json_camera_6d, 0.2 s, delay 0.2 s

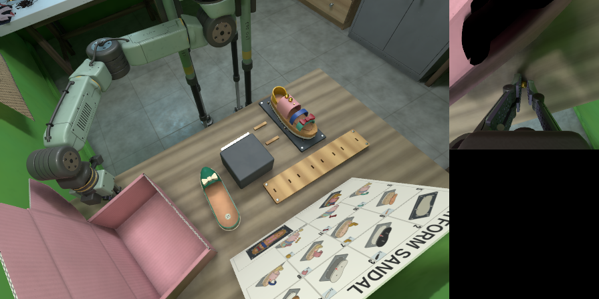R -326 153 667, 12 51 85, -98 18 3, 10. Base. Camera 1441, -11 -47 -88
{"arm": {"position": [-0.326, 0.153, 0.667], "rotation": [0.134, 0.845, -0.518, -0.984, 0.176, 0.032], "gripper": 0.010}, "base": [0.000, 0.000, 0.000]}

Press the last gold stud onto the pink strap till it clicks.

{"arm": {"position": [-0.326, 0.153, 0.667], "rotation": [0.134, 0.845, -0.518, -0.984, 0.176, 0.032], "gripper": 0.000}, "base": [0.000, 0.000, 0.000]}
